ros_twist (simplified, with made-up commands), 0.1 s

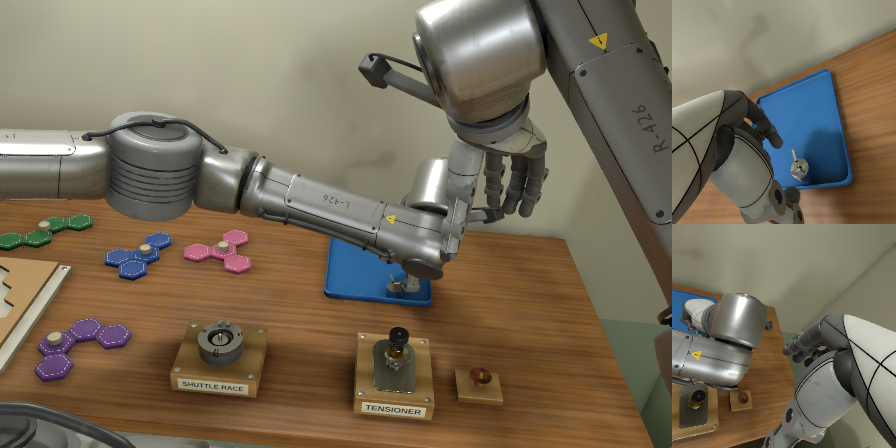R 591 -235 302, 0 0 -100, 100 0 0, 104, tips 9 -10 133, 25 112 135, 7 113 135, -11 113 131. L 755 -64 53, 0 0 -100, -52 -85 0, 31, tips 14 -18 124, 17 -83 125, 7 -47 80, -11 -43 71. Camera 69 -454 639, 67 50 -54, 64 -77 7

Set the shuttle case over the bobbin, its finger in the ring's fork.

right_twist: {linear: {x: 0.000, y: 0.000, z: 0.000}, angular: {x: 0.00, y: 0.00, z: 0.00}}
right_gripper: {position: 0.104}
right_thumb: {thumb_x: 0.000, thumb_y: 0.000, thumb_z: 0.000}
right_index: {index_x: 0.000, index_y: 0.000, index_z: 0.000}
right_middle: {middle_x: 0.000, middle_y: 0.000, middle_z: 0.000}
right_ring: {ring_x: 0.000, ring_y: 0.000, ring_z: 0.000}
left_twist: {linear: {x: 0.000, y: -0.004, z: -0.024}, angular: {x: -0.05, y: 0.08, z: -0.14}}
left_gripper: {position: 0.018}
left_thumb: {thumb_x: 0.006, thumb_y: -0.026, thumb_z: 0.002}
left_index: {index_x: 0.010, index_y: 0.037, index_z: 0.000}
left_middle: {middle_x: 0.000, middle_y: 0.000, middle_z: 0.000}
left_ring: {ring_x: 0.000, ring_y: 0.000, ring_z: 0.000}
